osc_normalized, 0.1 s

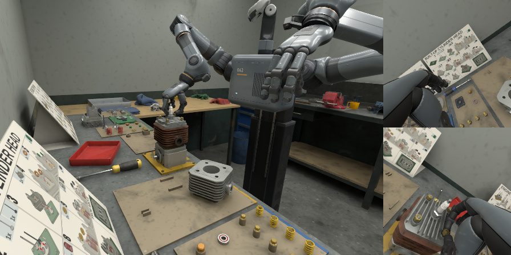R 511 -79 176, 0 0 -100, 96 -27 0, 0, tips 16 35 107, 25 57 109, 6 45 64, -14 43 56. L 539 370 327, 0 0 -100, -100 0 0, 96, tips 17 13 122, 29 -106 123, 6 -107 125, -18 -107 121. Base. Camera 976 585 379, -62 -73 -29, -77 64 4

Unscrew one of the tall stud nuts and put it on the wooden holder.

[-0.006, 0.000, 0.002, -0.002, -0.011, -0.351, 0.95, -0.001, -0.011, 0.001, 0.000, 0.011, 0.000, 0.000, 0.000, 0.000, 0.000, 0.000, 0.000, 0.000, 0.000, 0.000, 0.000, 0.000, 0.000, -1.00, 0.000, 0.000, 0.000, 0.000, 0.000, 0.000, 0.000, 0.000, 0.000, 0.000, 0.000, 0.000, 0.000, 0.000, 0.000]
